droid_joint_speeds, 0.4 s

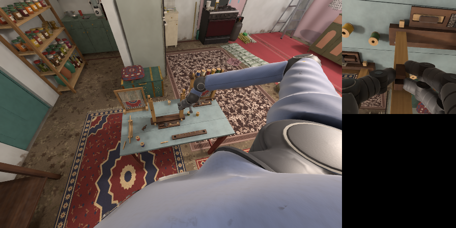R joints 72 66 -101 121 -52 -43 54, 663 -393 234, 45 -7 -89, 19 98 2, 9, tips 0 -15 176, 15 17 178, -15 16 178. Torso joints 909. Base. Head -23 53. Camera 123 -38 995, 54 -23 -81, -40 -92 0

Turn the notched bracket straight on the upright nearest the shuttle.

[-0.01, 0.01, 0.00, 0.03, 0.00, -0.02, 0.01, 1.00, 0.000, 0.000, 0.000, 0.000, 0.000, 0.000, 0.000, 0.000, 0.000, 0.000, 0.000, 0.000, 0.000, 0.00, 0.00]
